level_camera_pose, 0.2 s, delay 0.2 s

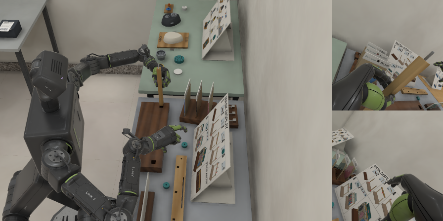R -11 1240 1071, 46 82 33, 67 -57 48, 96, tips 15 -12 123, 23 106 124, 6 106 125, -10 40 66, -21 39 60. L -77 1322 1513, -8 29 -95, -100 1 8, 15, tips 15 -32 124, 24 -62 125, 6 -62 125, -10 -43 56, -22 -42 51. Base. Camera 1508, -3 71 71, 100 4 0
R497810518546582533567443548096t500500500i500500500m500500500r500500500l500500500 L481830628492529405400501508015t500500500i500500500m500500500r500500500l500500500 B500500500

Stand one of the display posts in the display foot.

L481831628492527404400499508001t501487496i499507498m500507497r500500501
